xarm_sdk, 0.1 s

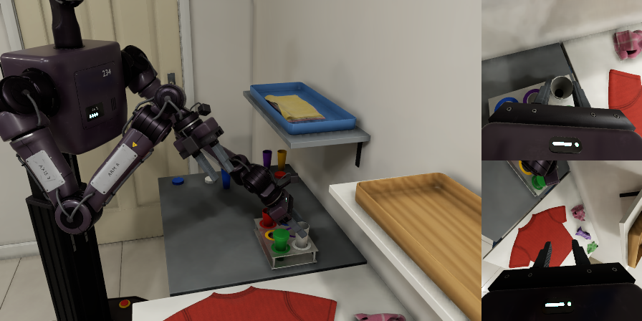R 539 -75 367, 59 2 -81, 81 3 59, 40. L 700 138 108, 65 16 -74, 23 -97 -1, 40. Base. Camera 917 -860 797, -35 84 -42, 92 38 -1
right.set_servo_cartesian([539.0, -75.2, 367.0, 143.8, 0.0, 92.0])
right.set_gripper_position(312)
left.set_servo_cartesian([699.9, 138.3, 107.8, -179.6, -42.1, 12.8])
left.set_gripper_position(308)
base.move(0.0, 0.0, 0.0)

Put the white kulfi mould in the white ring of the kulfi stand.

right.set_servo_cartesian([539.3, -75.3, 366.8, 143.8, 0.0, 92.0])
left.set_servo_cartesian([700.1, 138.6, 95.7, -179.6, -42.2, 12.7])
left.set_gripper_position(287)
base.move(0.0, 0.1, 0.0)
